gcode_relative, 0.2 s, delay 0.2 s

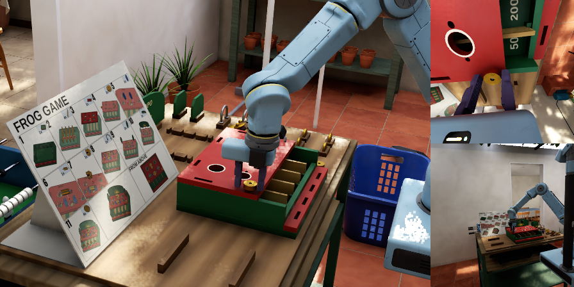R 452 320 111, 0 0 -100, -99 -11 0, 36. Camera 147 1438 730, 31 -85 -42, -93 -36 5

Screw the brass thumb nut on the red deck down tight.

G91 G1 X5.1 Y-4.6 Z0.1 A-0.1 B0.0 C23.2 S36.1
